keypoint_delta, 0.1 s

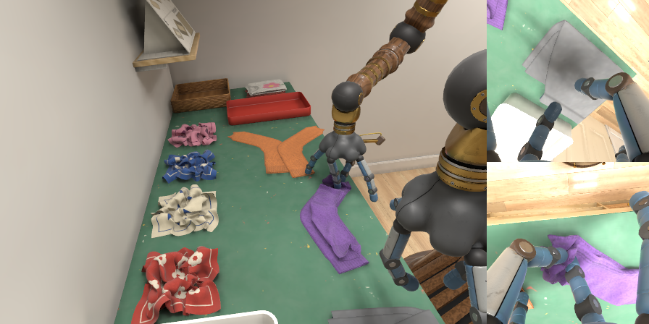R 238 622 832, -4 100 -4, -72 -5 -70, 0, tips 0 -14 173, 116 0 177, 1 4 181, -116 0 177. L 230 415 306, 0 100 0, 100 0 -3, 35, tips 0 28 179, 146 0 157, 0 -27 178, -143 0 160. Base. Camera 644, -5 52 85, 99 10 0

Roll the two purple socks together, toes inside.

R499503499500501500500501500t500511500i500500500m499507503r499500500 L500500500t500500499i500500500m500500500r496500497 B500500500
